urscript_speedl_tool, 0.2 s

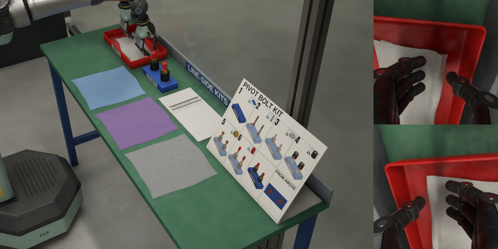R -173 1182 1971, 15 98 10, -85 18 -50, 30, tips 0 -25 145, 23 23 147, 0 23 147, -23 23 147. L -263 1181 2133, 14 99 8, 85 -16 51, 30, tips 0 25 145, 23 -23 146, 0 -23 146, -23 -23 147. Base. Camera 1224, 0 64 77, 100 0 0

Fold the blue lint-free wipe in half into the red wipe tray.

speedl(in_tool([0.001, -0.008, -0.002, 0.00, 0.00, 0.00]), a=5) # right
rq_move(195) # right
set_thumb([0.000, 0.000, 0.000]) # right
set_index([0.000, 0.000, 0.000]) # right
set_middle([0.000, 0.000, 0.000]) # right
set_ring([0.000, 0.000, 0.000]) # right
speedl(in_tool([-0.001, 0.009, 0.001, 0.00, 0.00, 0.00]), a=5) # left
rq_move(193) # left
set_thumb([0.000, 0.000, 0.000]) # left
set_index([0.000, 0.000, 0.000]) # left
set_middle([0.000, 0.000, 0.000]) # left
set_ring([0.000, 0.000, 0.000]) # left
set_base([0.000, 0.000, 0.00])
